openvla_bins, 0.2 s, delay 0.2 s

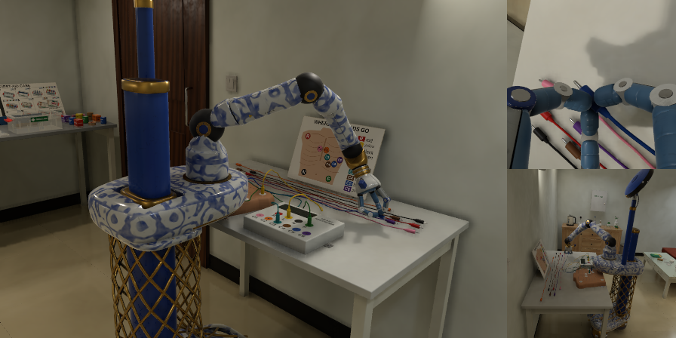R 435 160 1515, 34 92 -19, -54 36 76, 8, tips 0 -9 131, 12 5 132, -13 5 133. Base. Camera 614, 3 -96 -28

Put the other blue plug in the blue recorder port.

104 113 114 149 124 146 0 128 128 128 128 128 128 128 128 128 128 128 128
